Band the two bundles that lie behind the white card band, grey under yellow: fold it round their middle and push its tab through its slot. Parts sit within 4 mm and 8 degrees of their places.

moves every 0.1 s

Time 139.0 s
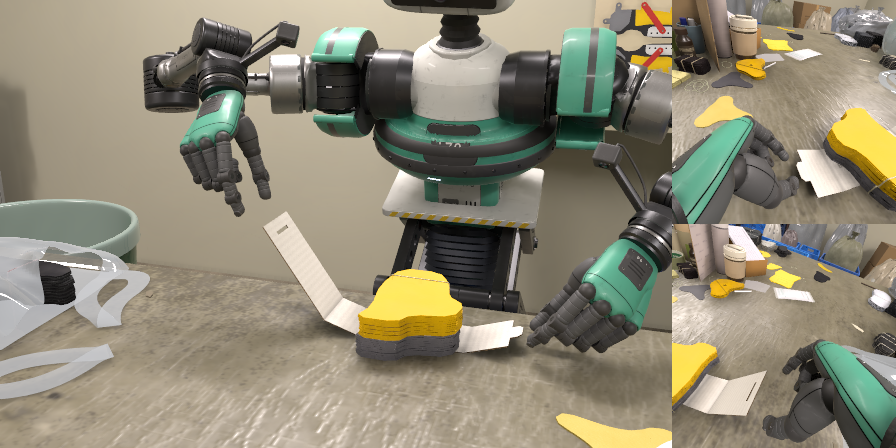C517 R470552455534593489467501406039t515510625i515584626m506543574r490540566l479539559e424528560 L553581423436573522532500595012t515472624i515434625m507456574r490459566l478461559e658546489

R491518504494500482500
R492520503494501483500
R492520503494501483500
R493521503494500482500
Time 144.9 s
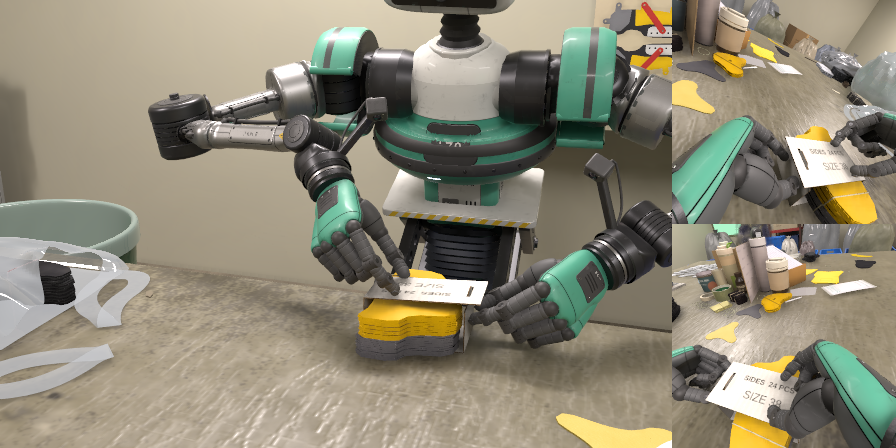C517 R513572440563575478467500406021t515522624i515572626m506543574r490540566l478539560e433542537 L539578430416547528532500595012t515472624i515434625m507456574r490459566l478461559e655553489

R500501501t500500501
hold
R500500500
Rt500499500
Lt500500499
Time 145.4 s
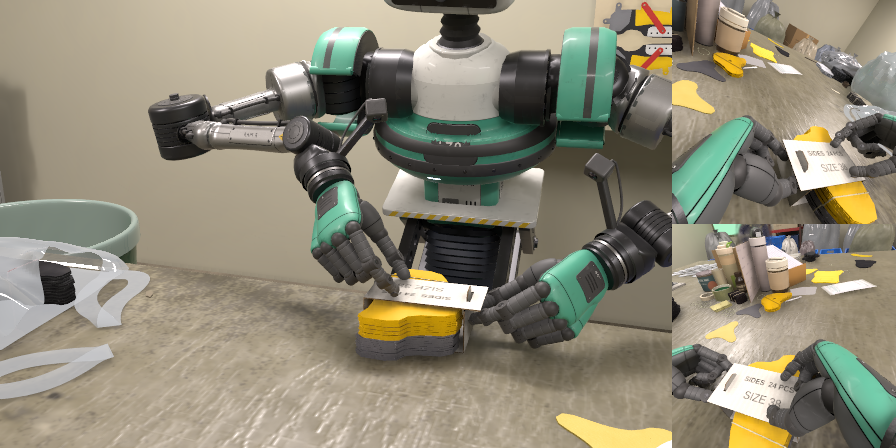C517 R513573440563575478467500406021t515522624i515572626m506543574r490540566l478539560e433543537 L539578430416547528532500595011t515472625i515434625m507456574r490459566l478461559e655553489

R500499500t500497500i500502500 L501499500t500502499i500499500
R498493501t499490500i500508500 L507498498t500508499i500493500
R496485503t499484500i500513500 L513496497499500499500t500513500i500488500
R491480507t500483500i500516500 L519492498499500497500t500517500i500484500
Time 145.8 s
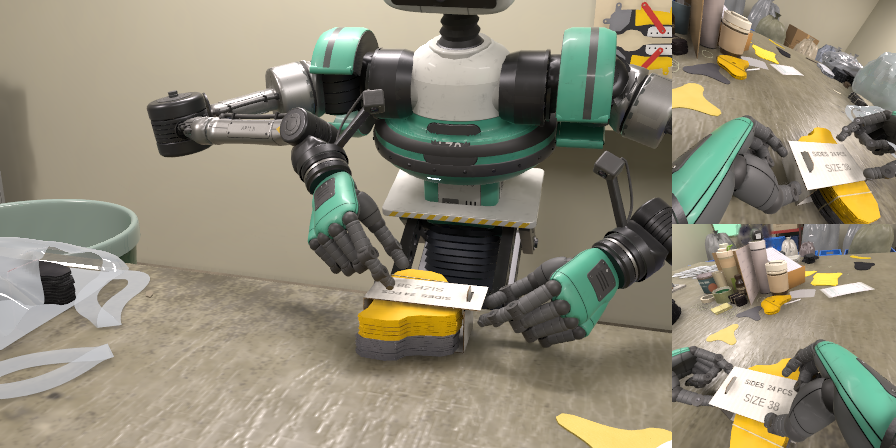C517 R512569441563575478467500406038t514510624i515583626m506543574r490540566l478539560e432541538 L542577429417548528531500595025t515481624i515425625m507456574r490459566l478461559e657552490

R486479512t500484500i500517500 L522486500498500495500t500518500i500483500
R480477518t500484499i500516499e488484523 L526480501497500492500t500518500i500482500
R475475521t500486499i500514498 L527474503497500491500t500518500i500483500
R473474523 L529472504497500489500t500517499i500484498
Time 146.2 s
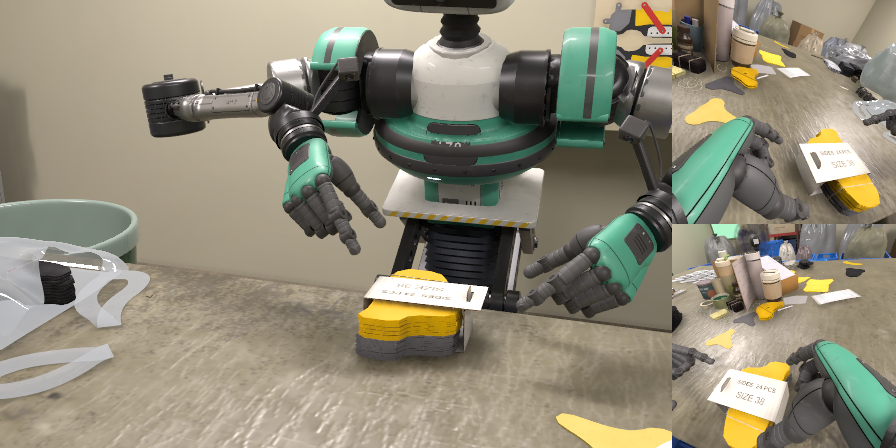C517 R503559448563575478467500406068t515490623i515604624m506543574r490540566l478539560e428536547 L554569430423558525531500595061t515505625i515401626m506456574r490459566l478461559e663541494

R473475524 L529471505496500489500
R473475524 L529470504496500489500
R475477522 L527473504497500489500
R484485513 L517483503498500493500
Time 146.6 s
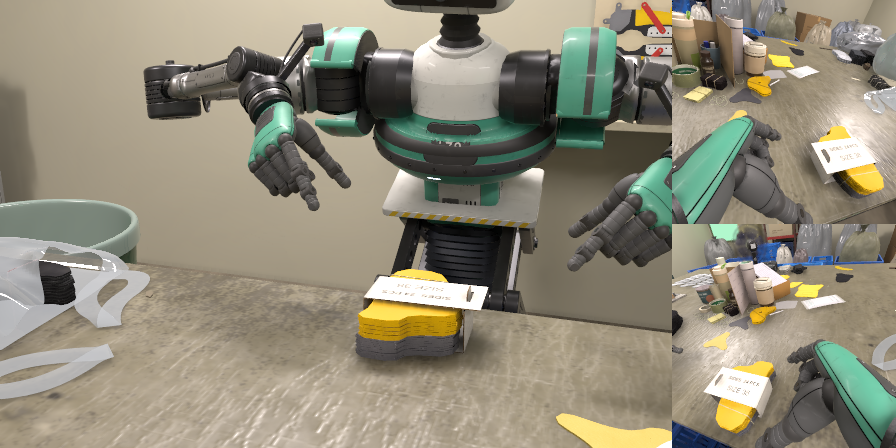C517 R493550457563574478467500406071t515488623i515605624m506543574r490540566l478539560e424531561 L564559431431569521530500595070t515512623i515397625m506456574r490459566l478461559e668528501

R494494505501500499500 L506494502
L501500499
R500500499500500500500
hold
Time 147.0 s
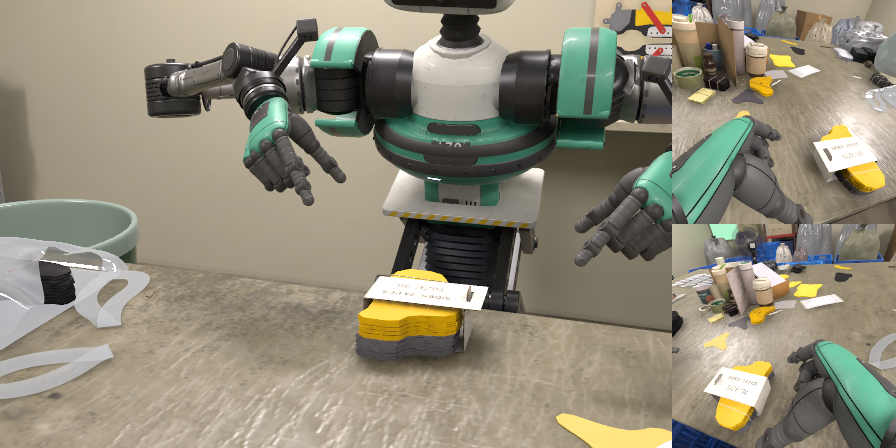C517 R492549458563574478467501406071t515488623i515605624m506543574r490540566l478539560e424530563 L566557431433571521530500595071t515512623i515397625m506456574r490459566l478461559e668526502

hold
hold
hold
hold
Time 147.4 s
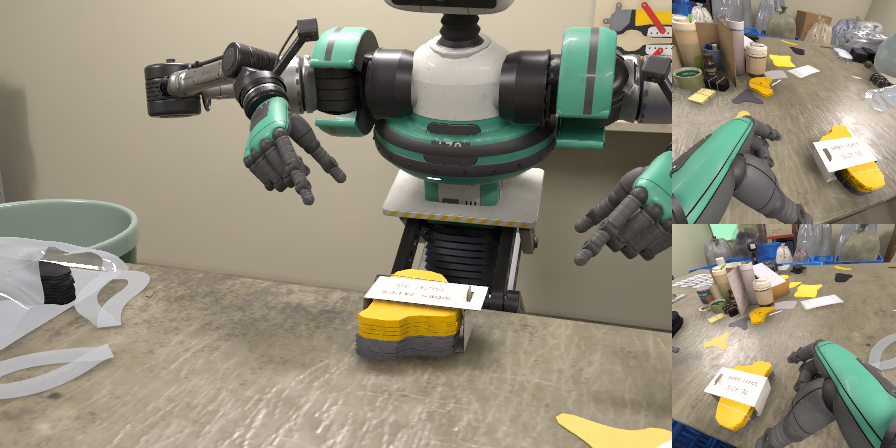C517 R492549458563574478467500406071t515488623i515605624m506543574r490540566l478539560e424530563 L566557431433571521530500595071t515512623i515397625m506456574r490459566l478461559e668526502

hold
hold
hold
hold
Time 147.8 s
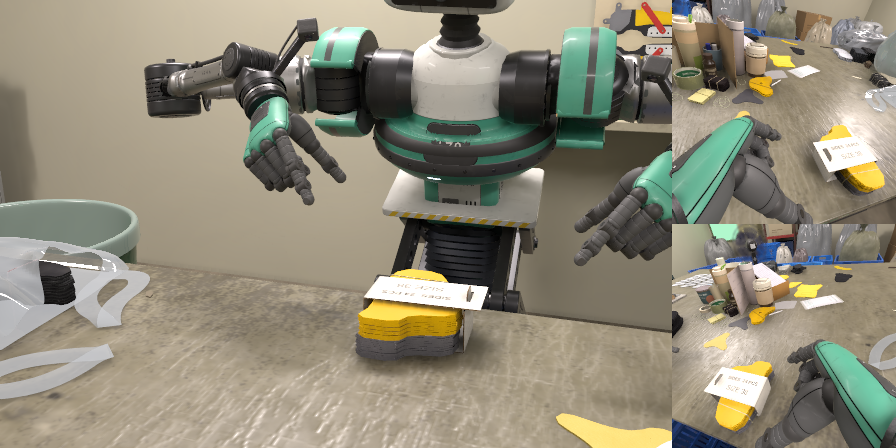C517 R492549458563574478467500406071t515488623i515605624m506543574r490540566l478539560e424530563 L566557431433571521530500595071t515512623i515397625m506456574r490459566l478461559e668526502

done
